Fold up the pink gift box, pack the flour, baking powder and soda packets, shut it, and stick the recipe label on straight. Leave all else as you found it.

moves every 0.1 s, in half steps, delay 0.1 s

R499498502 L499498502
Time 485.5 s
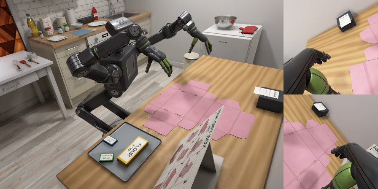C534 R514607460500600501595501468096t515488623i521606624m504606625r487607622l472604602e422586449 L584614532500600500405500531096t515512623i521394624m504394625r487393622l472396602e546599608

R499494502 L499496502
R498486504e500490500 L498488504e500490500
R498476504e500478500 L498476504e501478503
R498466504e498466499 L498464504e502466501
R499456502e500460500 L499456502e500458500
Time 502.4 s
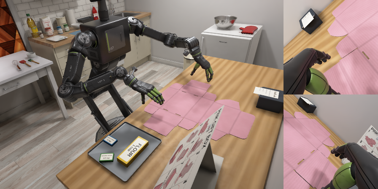C534 R505647454529595487586468460096t515488623i521606624m504606625r487607622l472604602e396627458 L585650518492599507422489562096t515512623i521394624m504394625r487393622l472396602e547615602

R505520493499498502500 L506520492
R508544486 L510544482
R507556488 L506556485
R504554495 L501552492
R502540501 L498540499
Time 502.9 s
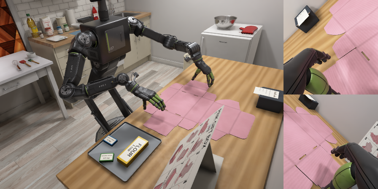C534 R507657452528595487587469461096t515488623i521606624m504606625r487607622l472604602e396629460 L587660515491599507422489562096t515512623i521394624m504394625r487393622l472396602e546617599

R499524502 L499524502
R497516501 L498518504
R497516501 L499516502
R499510502 L499508502
hold
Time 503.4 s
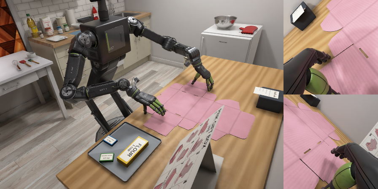C534 R506663452529595487586468461096t515488623i521606624m504606625r487607622l472604602e395632462 L587666514492599506422490562096t515512623i521394624m504395625r487393622l472396602e544620599

L499504502
hold
L497504503
R504502506 L487502501m500498500
R508502512t501500500 L477502503
R498502523500498500500 L467502512
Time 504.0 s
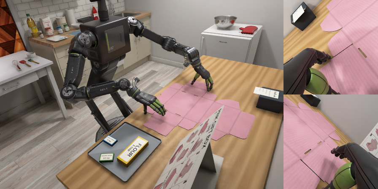C534 R507664452528595487587469461096t513487622i521606624m504606625r487607622l472604602e396632462 L585666514493600506422491562096t515512623i521394624m503392625r487393622l472396602e544621599

R485504535501496503500t504501501 L463500525m501501501
R471504542503496503500 L459500534m501502501
R463506545503496503500t504499500 L456502540m501503501
R457504544502496505500t504499500 L451502542m501504501
R453506543502494505500t504499500 L447502542m500505501e497504547
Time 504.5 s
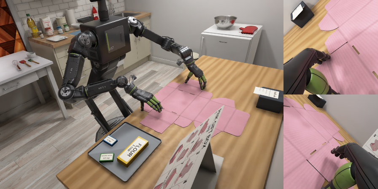C534 R501664462526596489589472464096t514489623i521606624m504606625r487607622l472604602e392632463 L575666521493600506422491562096t515512623i521394624m504390625r487393622l472396602e543623607

R450510544502494505500e461486500 L447502542m500506501e495502546
R450514544502494505500t503498499 L447504542e494502543
R453514543502494505500 L448504538m501506502
R456508540502494505500t502499500 L451504537
R463502534t504499500 L457504533
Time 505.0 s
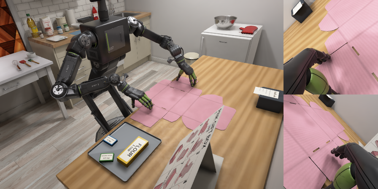C534 R489667473521597492592478468096t517487622i521606624m504606625r487607622l472604602e383629464 L562665531493600506422491562096t515512623i521394624m504392625r487393622l472396602e542624620

R471500527501498503500 L466504529m501506501
R485498515t500501500 L479504517
Rt499502501
R499498502t498503501
hold
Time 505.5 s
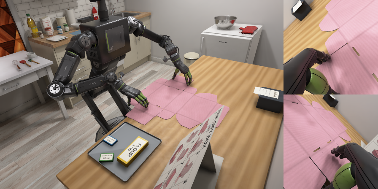C534 R484667477519598493593479470096t517486622i521606624m504606625r487607622l472604602e378628465 L557665536493600506422491562096t515512623i521394624m504393625r487393622l472396602e540625625

Rt499502501 L494504504m501505501
hold
R497500501
Rt500501500
hold
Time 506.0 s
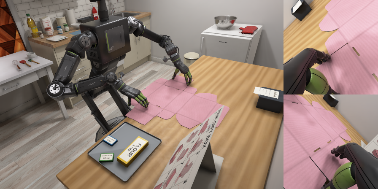C534 R483667477519598493593480470096t515488623i521606624m504606625r487607622l472604602e378628465 L557665536493600506422491562096t515512623i521394624m504394625r487393622l472396602e540624625

hold
hold
R497496501 L492504508
R495496502500498500500 L488504512501498503500
Rt500499500 L489504510
R497496503 L495502507
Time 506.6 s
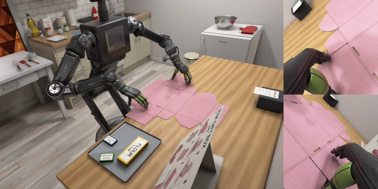C534 R483667477519598493593480470096t515488623i521606624m504606625r487607622l472604602e377627465 L556665537493600505422491561096t515512623i521394624m504394625r487393622l472396602e540625626

R495484498 L504490506
R492468492 L511472505
R492450492 L512450503m500501500
R495440498 L507440503m499497499
R496458500t500501500 L503458503m499496499
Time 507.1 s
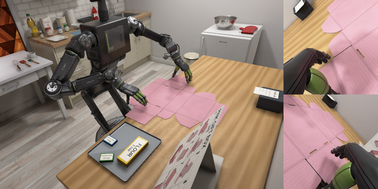C534 R482661476519598494593480470096t515487623i521606624m504606625r487607622l472604602e376624462 L558660538492600506421490561096t515512623i521394624m505398626r487393622l472396602e541622626

hold
L499496502m500498500
hold
L498498499
hold
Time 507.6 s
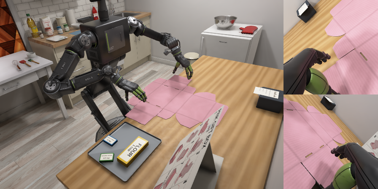C534 R481656476519598494593480470096t515488623i521606624m504606625r487607622l472604602e377622461 L558655538492599506421490561096t515512623i521394624m504394625r487393622l472396602e543620625

hold
L499498502
Rt502501501i500501499
Rt526517503i501506497m500506499r500502499
Rt553547493i503523488m500519496r499511496l498503498
Rt557576474i504530481m500534487r497525488l495507495
Rt528589455i504527480m500534484r496529483l491514489
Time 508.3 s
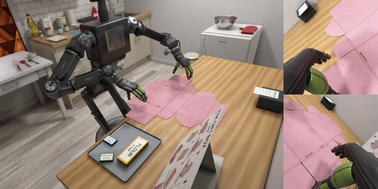C534 R481656476519598494593480470095t541504625i522613621m504614624r487610620l472605602e377622461 L558655538492599506421490561096t515512623i521394624m504394625r487393622l472396602e543621625

Rt494573458m500527482r497520487l490516485
Rt479543474r498510492l493512488
Rt483518490i501504495m501507493r499508492l497505494
Rt489507497i501503496l498503496
R505504513l499504495 L507498499494498504500
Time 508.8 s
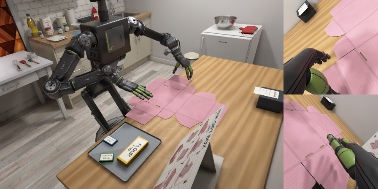C534 R481656476519598494593480470031t561601576i526641600m504652603r483640603l461619590e377622461 L558655538492599506421490561096t515512623i521394624m504394625r487393622l472396602e543621625

R517524545498498499500l499504495 L528498491476494509500
R526540575499498497500i500501499 L547498483463490514500
R523544591499498497500 L554498482459488515500
R514542593499496497500e532566551 L552498481456488516500
R503540593e521556553 L552500481456488516500
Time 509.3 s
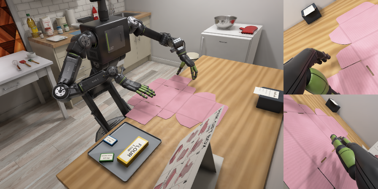C534 R486663489521598493593478471030t555604574i527644597m505654602r483644598l461620589e384635468 L566655533483597483418496558096t515512623i521394624m504394625r487393622l472396602e541622630

R490538592 L553500479457488514500
R478536591500498500500 L551500479457488514500
R464536587 L549500478456488516500
R448534580 L549500478456488516500
R448530563 L549502478457488514500
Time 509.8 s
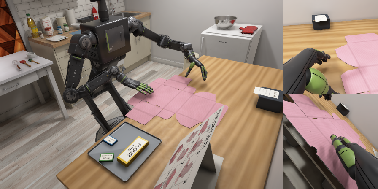C534 R483674514521597493594478474030t555604574i527644596m505654602r483644598l461620589e384648484 L580655526473579445413504548096t515512623i521394624m504394625r487393622l472396602e537626632

R468524532 L549502478457488514500
R490522507 L550504476458488516500
R499520497e497496492 L552504475458486516500
R499520497m499501499 L552504475459486515500
R499522497500500500500 L548506475459488515500
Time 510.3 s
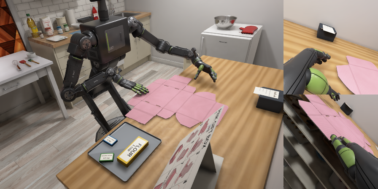C534 R476680522522597493594477474030t555604574i527644596m505655600r483645597l461620589e378649490 L594655519471546416407508536096t515512623i521394624m504394625r487393622l472396602e533635622

R498520499r499500500 L536506468464490513500
Rm500499501 L508508451480494506500
Rm500498502 L486508437
L476506435
Rm500497503 L475504437
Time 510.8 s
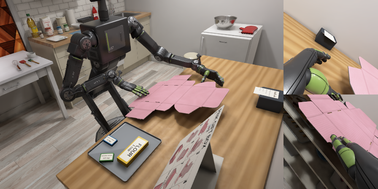C534 R476684522523597493594476474031t555604574i527644596m504657598r482646596l461620588e377648491 L601656507474521406404507528096t515512623i521394624m504394625r487393622l472396602e529641602

Rm500495505r500498502 L473502438
Rm500495505 L471500437
L471498437
R501490498m500496504 L475498448
R507462494m500496504 L482498470
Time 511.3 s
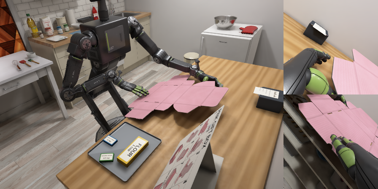C534 R476684522523597493594476474030t555604574i527644596m504654601r482644598l461620588e377648491 L594657490475522406404507527096t515512623i521394624m504394625r487393622l472396602e526640590

R520444489501498503500m500496504 L494498493
R540450485502492501500m500499502r500501499
R555468480500490500500m500501500
R563482475500488500500m500502499e564498465
R565488476500488500500m500503497e564494465
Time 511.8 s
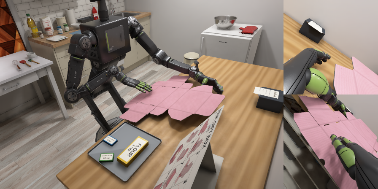C534 R484674518522597494595477478028t555604574i527644596m504650605r482645597l461621588e386650487 L592657486475522406404507527096t515512623i521394624m504394625r487393622l472396602e525640588

R566490474500488500500
R555498478500490500500
R528518491501494498500
R505536498
R496546500
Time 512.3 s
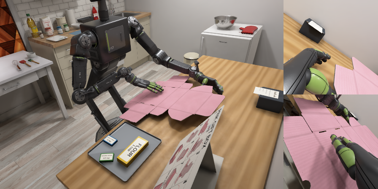C534 R499674513522597497597477487029t555604574i527644596m504653602r482645597l461621588e399648480 L592658486475522406404507527096t515512623i521394624m504394625r487393622l472396602e525640588

R496546500
R496552500 Lt501500500
R496550500m501495506 Lt502500500
R495540502i500497504m501494508l499501498 Lt503500500
Ri500496505m501492510r501496505 Lt504501500
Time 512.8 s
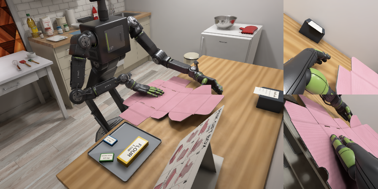C534 R500683513529596496595471488034t555604574i527648591m503659595r482649592l460623585e394650483 L592657486475522406404507527096t513511623i521394624m504394625r487393622l472396602e525640588

Rm502491511r501494508l499500499
R493530501i501495506m502491511r501493509l500500499 Lt504501500
Ri501494507m502490512r501494508l500497503 L497500497t505501500
R493534501i501492510m502489513r502493508l500499499 L490502487502502501500e504496500
R493538501t501499501i501491510m502488514r502493509l500499498 L482502477502504501500t505501500
